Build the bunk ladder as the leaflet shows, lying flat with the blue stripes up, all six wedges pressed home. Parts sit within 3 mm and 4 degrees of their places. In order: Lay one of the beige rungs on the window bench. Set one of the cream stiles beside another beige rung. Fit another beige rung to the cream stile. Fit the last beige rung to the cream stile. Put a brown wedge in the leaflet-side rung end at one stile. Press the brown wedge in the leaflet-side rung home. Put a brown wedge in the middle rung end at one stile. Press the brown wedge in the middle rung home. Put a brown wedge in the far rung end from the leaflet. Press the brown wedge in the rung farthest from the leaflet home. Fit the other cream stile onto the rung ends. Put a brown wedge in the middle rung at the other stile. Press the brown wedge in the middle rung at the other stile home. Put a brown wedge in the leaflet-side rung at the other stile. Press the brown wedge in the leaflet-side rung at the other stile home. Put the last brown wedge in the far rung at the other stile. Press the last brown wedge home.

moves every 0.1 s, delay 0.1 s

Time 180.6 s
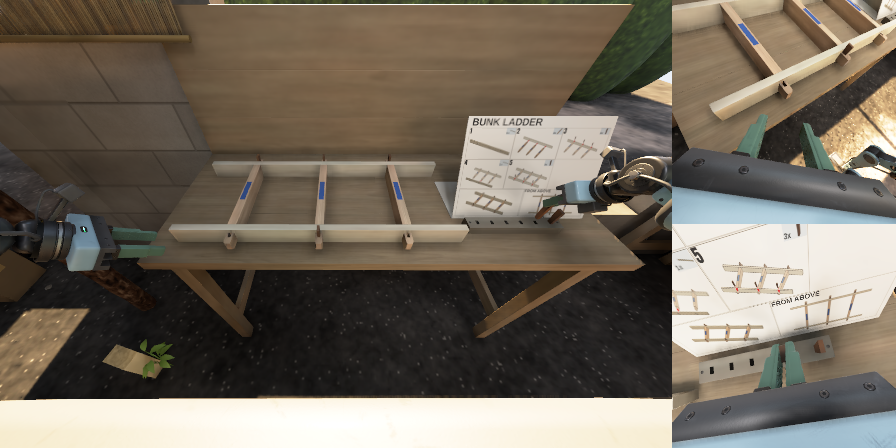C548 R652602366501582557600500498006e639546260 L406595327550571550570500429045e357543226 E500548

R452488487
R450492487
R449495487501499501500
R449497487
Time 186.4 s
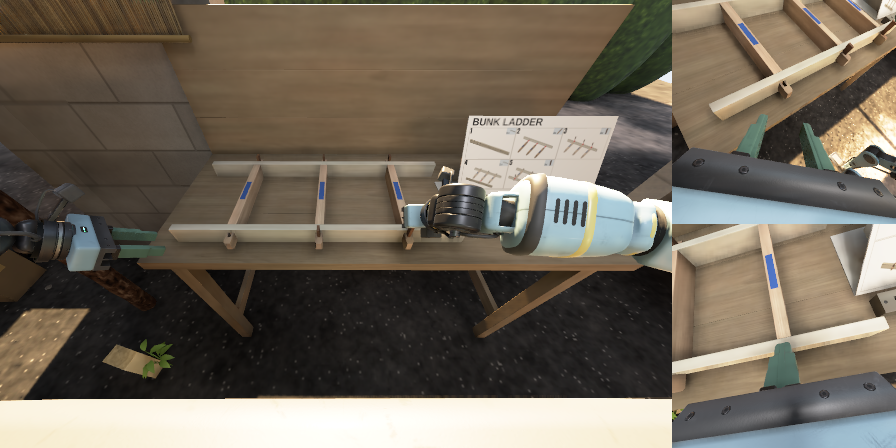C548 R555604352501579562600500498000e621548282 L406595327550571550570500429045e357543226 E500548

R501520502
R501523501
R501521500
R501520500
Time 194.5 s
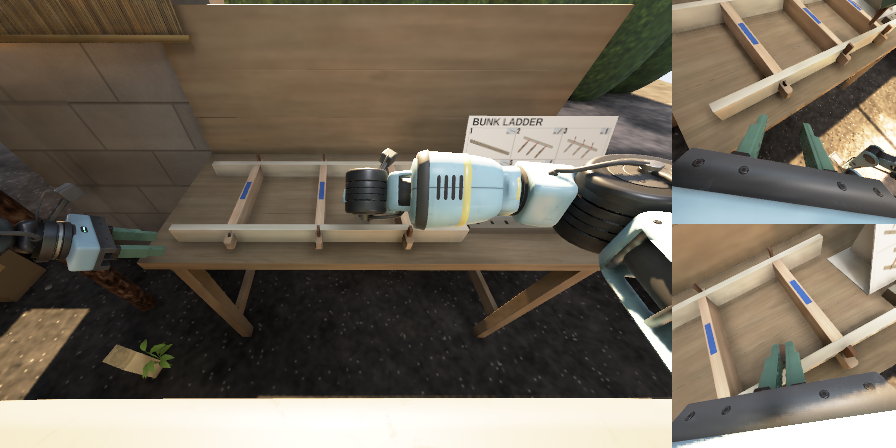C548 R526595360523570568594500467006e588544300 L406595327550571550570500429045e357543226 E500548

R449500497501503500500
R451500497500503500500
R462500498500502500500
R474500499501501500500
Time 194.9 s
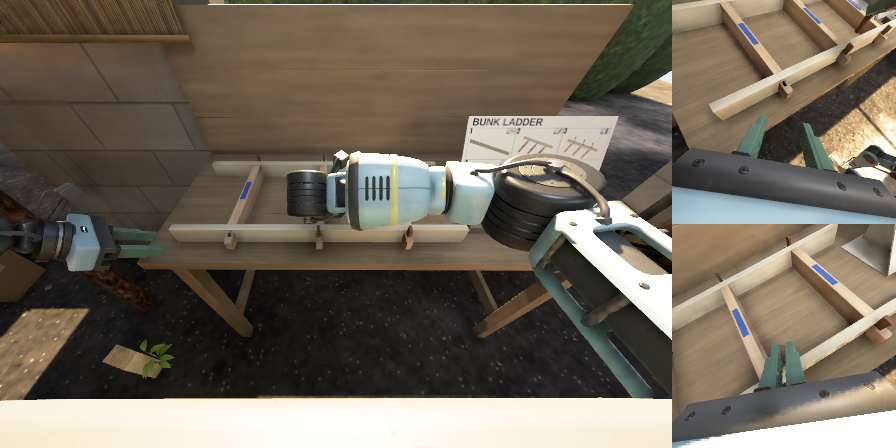C548 R505595359527570566593500463006e566545303 L406595327550571550570500429045e357543226 E500548

R488500500
R497500500500500500500
hold
R500500500
B500500501
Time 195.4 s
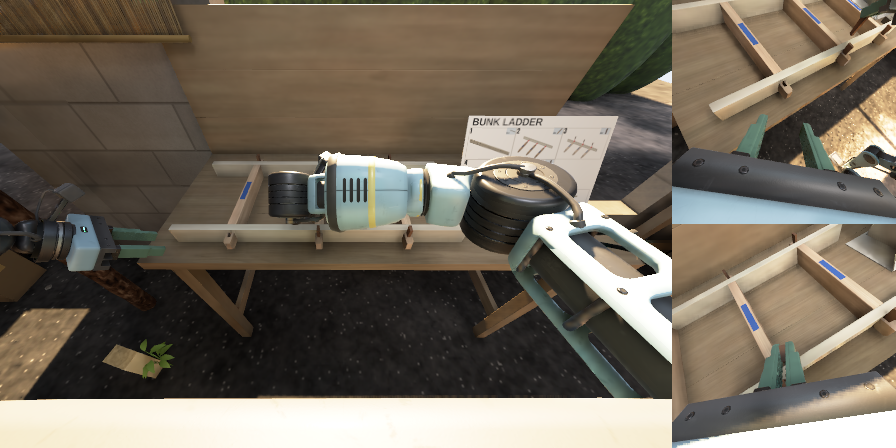C548 R500595359527569567593500462006e558546302 L406595327550571550570500429045e357543226 E500548

B500503509
B499507524
B498512540
B497517553
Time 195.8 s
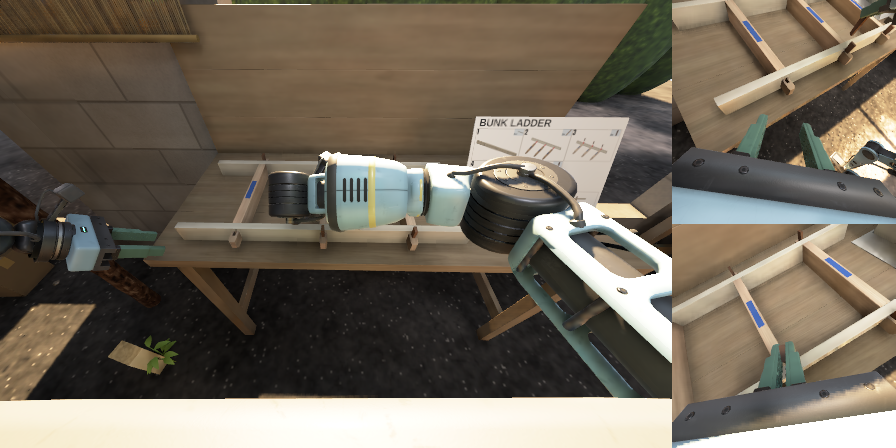C548 R500595359527569567593500462006e555546303 L405595327550571549570500429045e355543223 E500548

B496520562
B496521567
B496520567
B496519562
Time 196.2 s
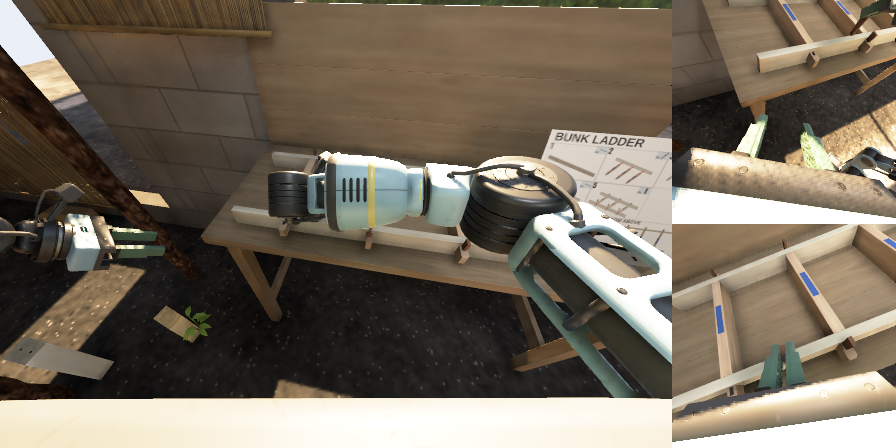C548 R500595359528569567593500462006e558546302 L406595327550571550570500429045e357543226 E500548

B497516553
B498512540
B499507524
hold
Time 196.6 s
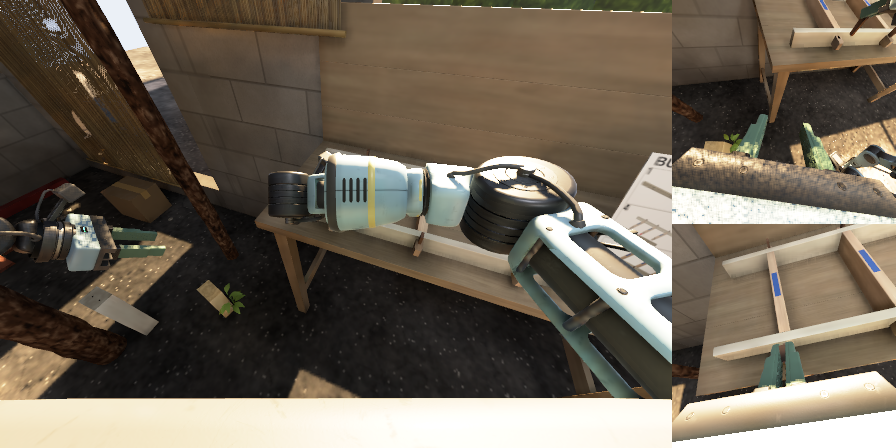C548 R500595359528569567592500462006e559546303 L406595327551571550570500429045e357543227 E500548

hold
hold
hold
hold
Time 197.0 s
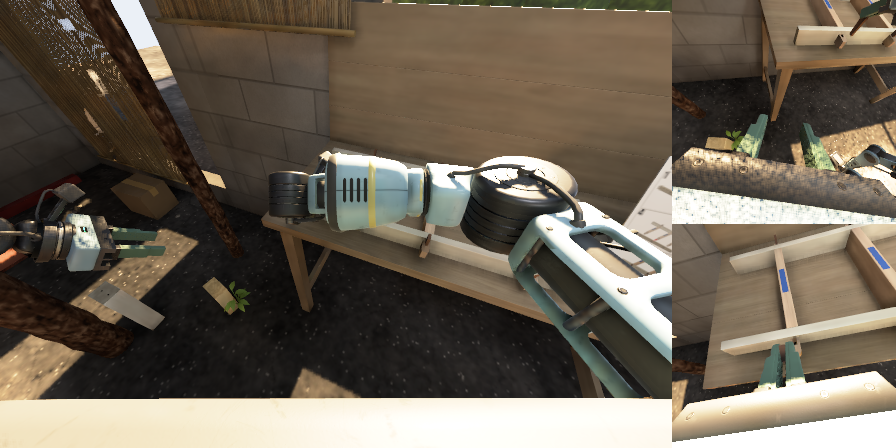C548 R500595359527569567593500462006e558546302 L405595327550571550570500429045e356543226 E500548

R507502508500501500500
R516505517
R520509521500501500500
R518511519501501500500
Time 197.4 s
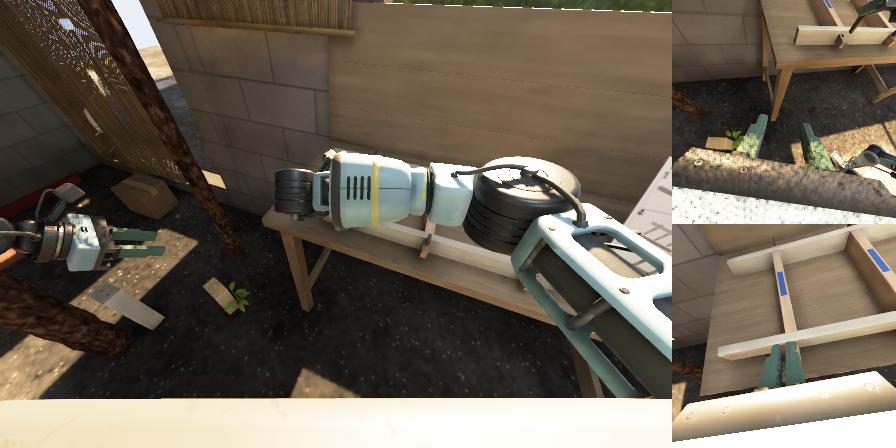C548 R503596363528569566592500461006e560547303 L406595327550571550570500429045e357543227 E500548

R511513512501501500500
R504515504
R500514500
R499512500
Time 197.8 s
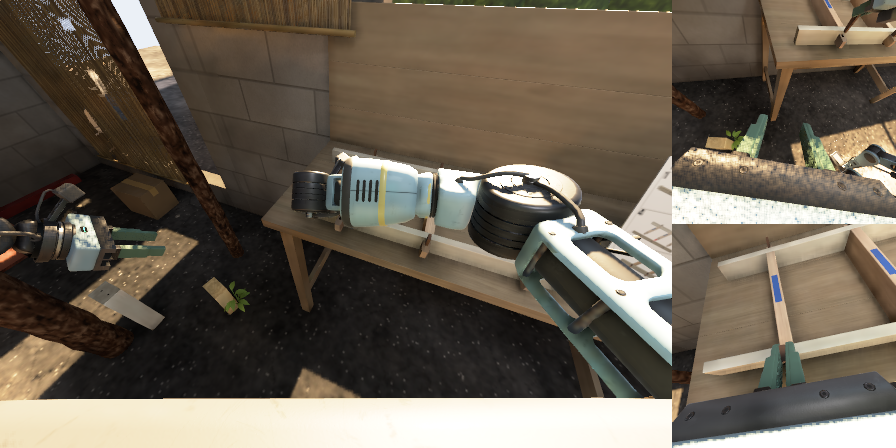C548 R508602368529569567592500460006e562550302 L406595327550571550570500429045e357543226 E500548

R500511501
R500513501
R500516501
R500516502
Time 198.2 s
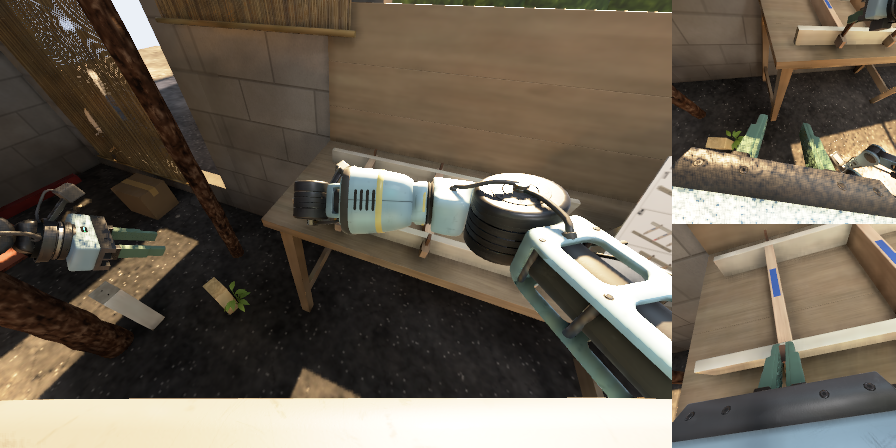C548 R508607369529568567592500460006e561552302 L406595327550571550570500429045e357543227 E500548

R500511502
hold
R500503500
hold
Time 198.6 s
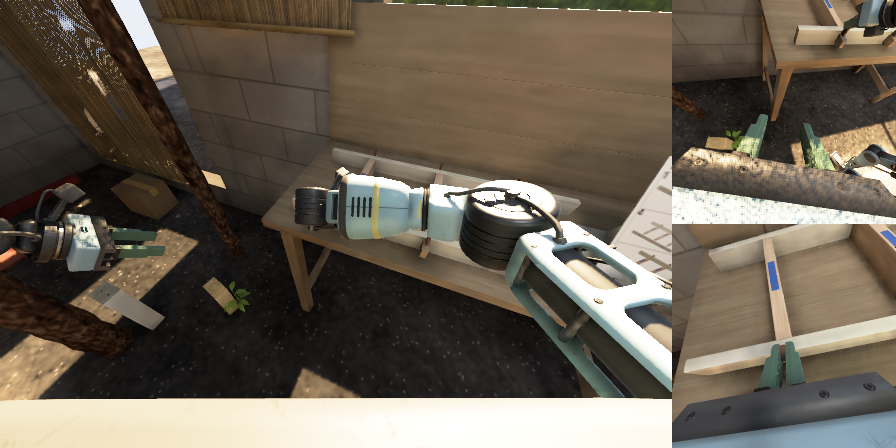C548 R508610369529569567592500460006e560555302 L406595327550571550570500429045e357543227 E500548

R500502500500500501513
R499501500
R499498500
R499491499
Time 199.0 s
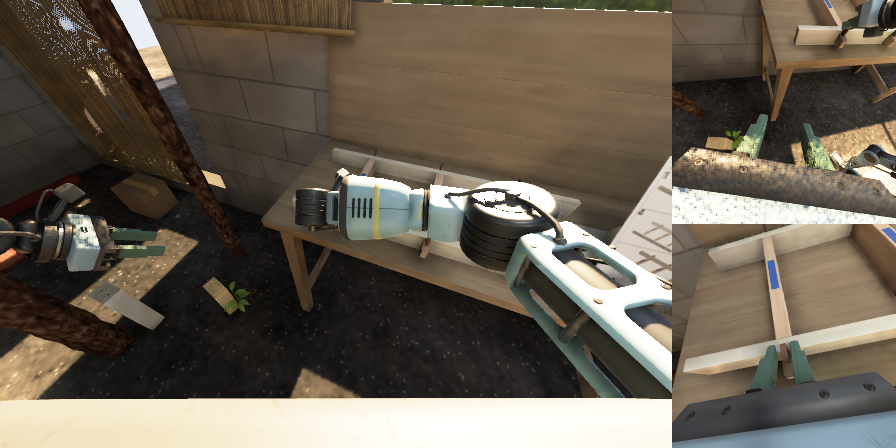C548 R508611369529569567592501460019e561555302 L406595327550571549570500429045e357543226 E500548

R500486498
R500484497
R500484498
R499489499
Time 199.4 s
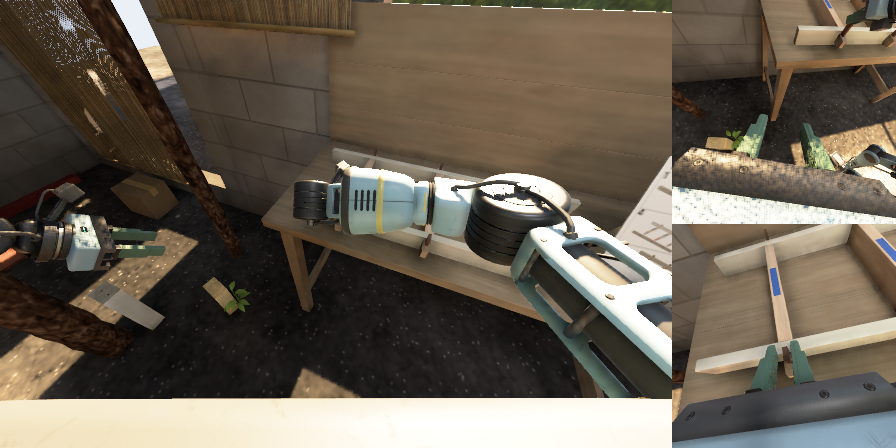C548 R508604368529569567592501460019e562551302 L406595327550571550570500429045e357543226 E500548

R500494499
hold
hold
R500500501500500500481
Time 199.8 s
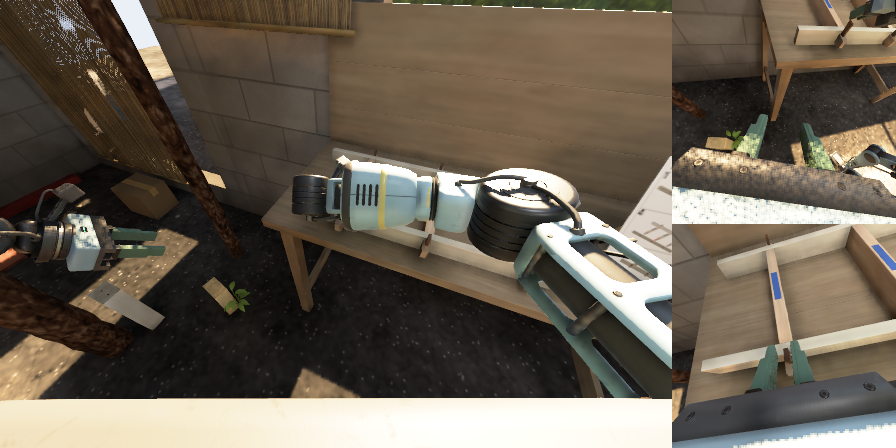C548 R508602367529569567592501460019e562550302 L406595327550571550570500429045e357543226 E500548

hold
hold
hold
R500501500
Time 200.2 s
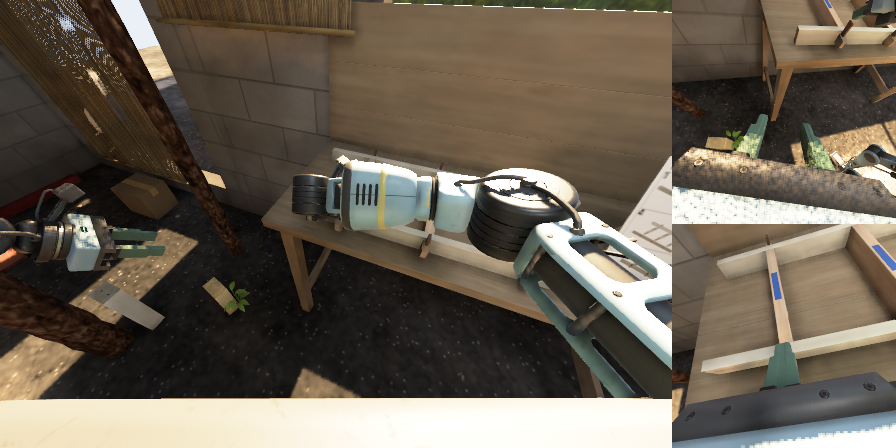C548 R508602368529569567592501460000e562550302 L406595327550571550570500429045e357543226 E500548

R500504500
R500507500
R501510502
R502512504
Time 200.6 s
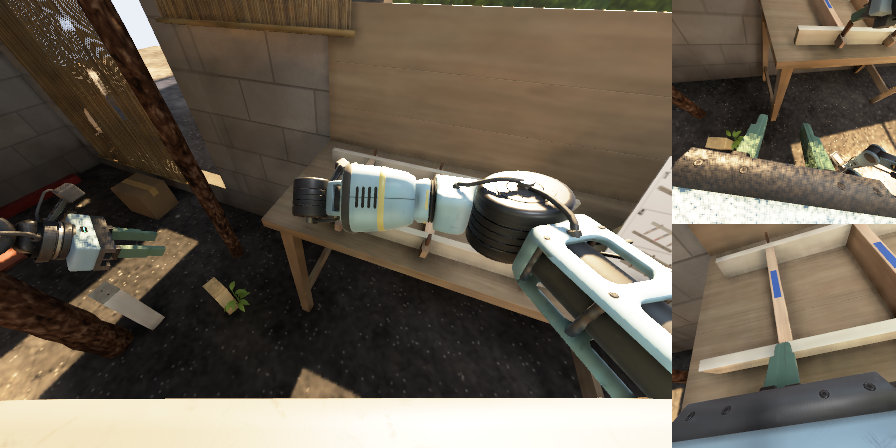C548 R508605368529569567592501460000e562552302 L406595327550571550570500429045e357543226 E500548

R502514503
R501517501
R500518501
R501519500
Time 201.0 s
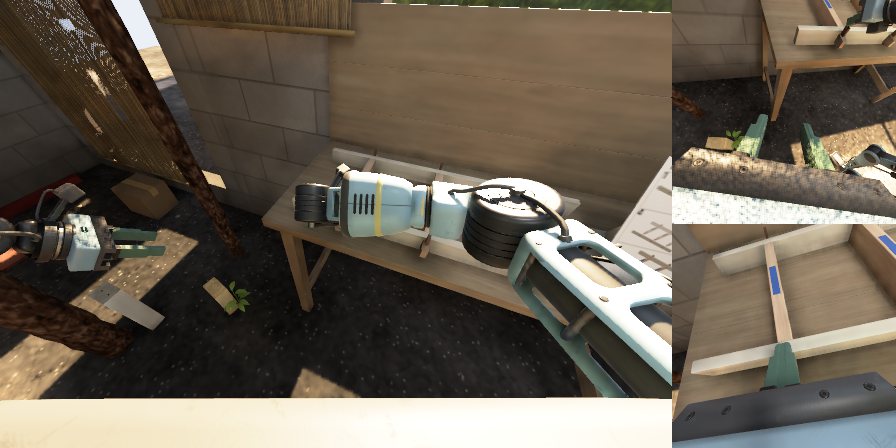C548 R508608369529568568592501460000e561554302 L406595327550571550570500429045e357543227 E500548

R501520500
hold
hold
hold
R500510500
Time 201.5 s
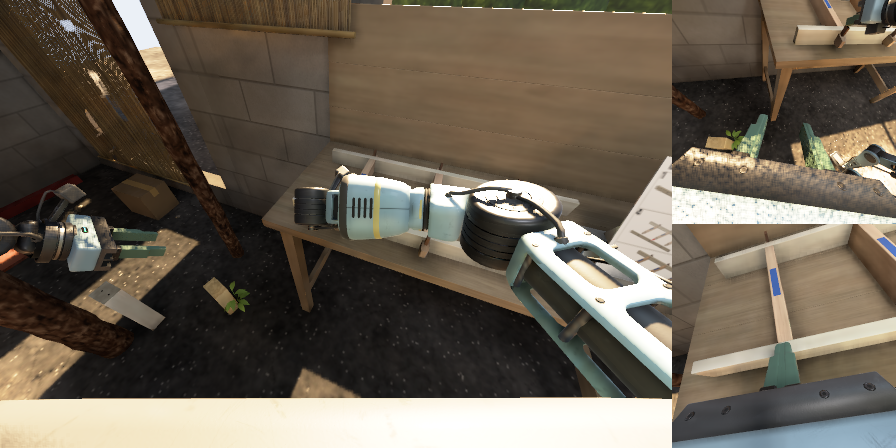C548 R508608370529566569591502460000e561555303 L406596327550571550570500429045e357543228 E500548

R499499499
R502489495496498501500e509488502
R507479491498495501540e520482503
R519474484499490500540
